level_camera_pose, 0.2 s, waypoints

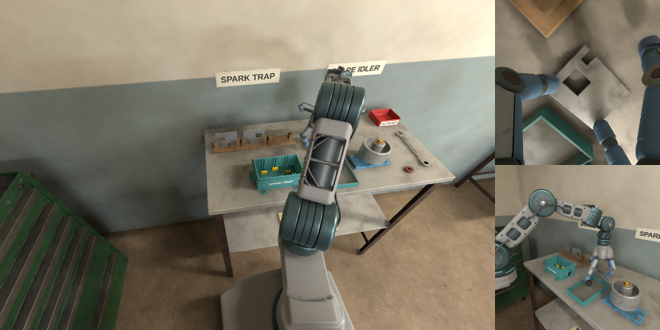R 291 621 676, 0 100 -1, 98 0 19, 66, tips 0 -42 157, 98 0 155, 0 43 157, -117 0 144. Base. Camera 650, 0 75 66, 100 0 0
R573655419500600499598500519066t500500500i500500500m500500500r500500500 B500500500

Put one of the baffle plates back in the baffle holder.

R573651419500600500598500518051t500512497m500479494r507500505
